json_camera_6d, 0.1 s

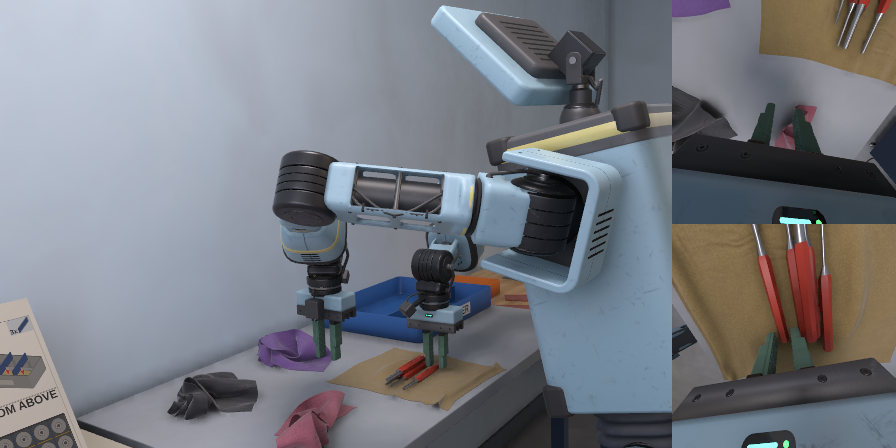R 214 293 1534, 5 99 14, -82 -4 57, 20. L -15 249 1400, 5 99 15, 79 5 -61, 26. Base. Camera 534, -5 -99 -14
{"right": {"position": [0.214, 0.293, 1.534], "rotation": [-0.569, 0.145, -0.809, -0.821, -0.036, 0.570], "gripper": 0.020}, "left": {"position": [-0.015, 0.249, 1.400], "rotation": [0.613, -0.145, 0.776, 0.788, 0.055, -0.613], "gripper": 0.026}, "base": [0.000, 0.000, 0.000]}

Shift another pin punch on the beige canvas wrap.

{"right": {"position": [0.215, 0.297, 1.533], "rotation": [-0.568, 0.144, -0.810, -0.821, -0.035, 0.570], "gripper": 0.020}, "left": {"position": [-0.015, 0.249, 1.400], "rotation": [0.613, -0.145, 0.776, 0.788, 0.055, -0.613], "gripper": 0.026}, "base": [0.000, 0.000, 0.000]}
